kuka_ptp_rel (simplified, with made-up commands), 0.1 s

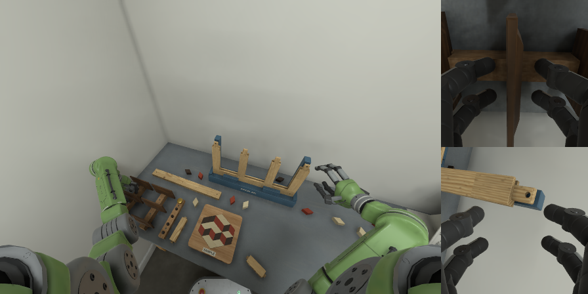R joints 57 -24 44 110 89 -109 -14, 456 -401 320, 89 12 -44, 43 14 89, 58, tips 18 -37 146, 18 37 146, -18 37 147, -18 -37 146. L joints 35 24 17 57 42 -121 -13, 508 490 66, 1 -1 -100, -94 35 -1, 38, tips 19 27 147, 18 -27 147, -18 -27 147, -18 27 146. Torso joints 839. Base. Head 0 45. Camera 114 1 829, 71 0 -71, 0 -100 0

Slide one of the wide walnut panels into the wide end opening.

R: GRIP(57.8)
L: PTP_REL {A1 0.03, A2 0.06, A3 -0.08, A4 -0.07, A5 -0.09, A6 0.15, A7 -0.12}
L: GRIP(38.0)
